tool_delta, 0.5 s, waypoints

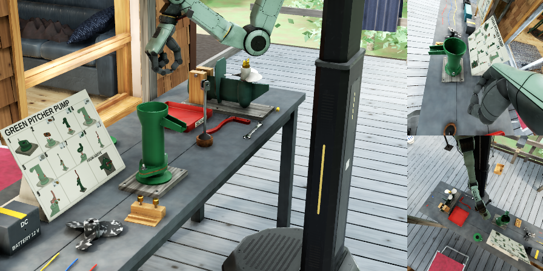R -105 667 2176, 36 93 6, -80 34 -49, 0, tips 23 42 129, 24 69 131, 8 52 81, -14 50 72. Base. Camera 1761, 0 38 92, 100 -1 0

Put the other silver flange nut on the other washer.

R499499499500500501501t500503499i500498499m500500500r500500500 B500500516
